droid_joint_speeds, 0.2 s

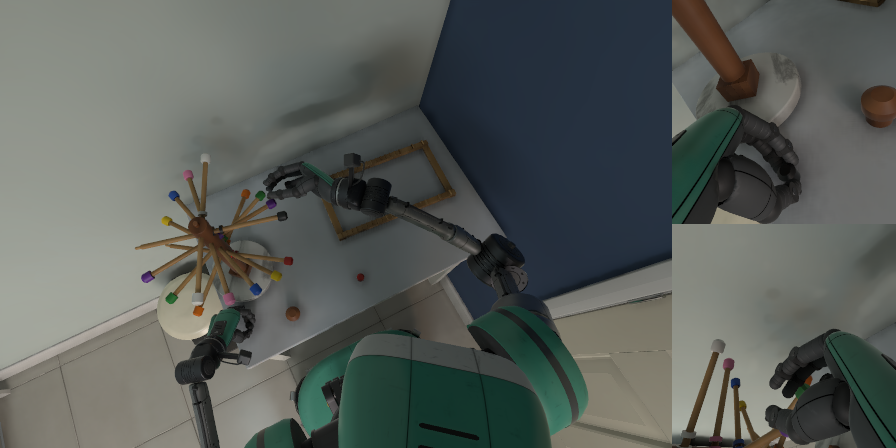R joints 46 30 -37 113 46 -47 108, 556 37 316, 13 99 -10, 93 -15 -33, 14, tips 15 32 125, 24 61 126, 6 61 125, -10 40 67, -21 39 59. L joints -16 33 10 125 56 -68 -8, 369 234 17, -12 -26 -96, -93 38 1, 11, tips 16 -34 123, 24 -60 125, 6 -61 124, -9 -41 57, -21 -41 52. Torso joints 238. Base. Camera 175 61 1079, 31 -14 -94, -43 -90 -1

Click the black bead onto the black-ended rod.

[0.00, 0.00, 0.00, 0.00, 0.00, 0.00, 0.00, 0.85, 0.000, 0.000, 0.000, 0.000, 0.000, 0.000, 0.000, 0.000, 0.000, 0.000, 0.000, 0.000, 0.000, 0.000, 0.000, 0.01, 0.02, 0.02, 0.04, 0.01, -0.04, 0.04, 1.00, 0.000, 0.007, 0.006, 0.000, 0.000, 0.000, 0.001, -0.005, 0.005, -0.005, -0.003, -0.002, 0.000, 0.000, 0.000, 0.000, 0.000, 0.000, 0.00]
